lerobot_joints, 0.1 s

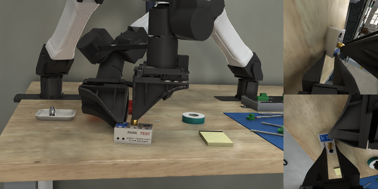R joints 29 40 65 74 90 -48, 440 -126 55, 2 0 -100, -98 22 -1, 26. L joints 66 50 80 6 131 -58, 418 -151 25, 82 -22 -53, 51 -16 85, 25. Camera 1105 -252 226, -96 20 -20, 19 98 5
{"right_j1.pos": 29.2, "right_j2.pos": 40.2, "right_j3.pos": 65.2, "right_j4.pos": 73.8, "right_j5.pos": 90.3, "right_j6.pos": -48.1, "right_grip.pos": 35, "left_j1.pos": 65.6, "left_j2.pos": 49.6, "left_j3.pos": 79.8, "left_j4.pos": 5.5, "left_j5.pos": 131.0, "left_j6.pos": -58.1, "left_grip.pos": 34}

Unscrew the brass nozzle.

{"right_j1.pos": 27.3, "right_j2.pos": 43.1, "right_j3.pos": 60.2, "right_j4.pos": 75.7, "right_j5.pos": 90.0, "right_j6.pos": -25.2, "right_grip.pos": 35, "left_j1.pos": 65.6, "left_j2.pos": 49.6, "left_j3.pos": 79.8, "left_j4.pos": 5.5, "left_j5.pos": 131.0, "left_j6.pos": -58.1, "left_grip.pos": 32}
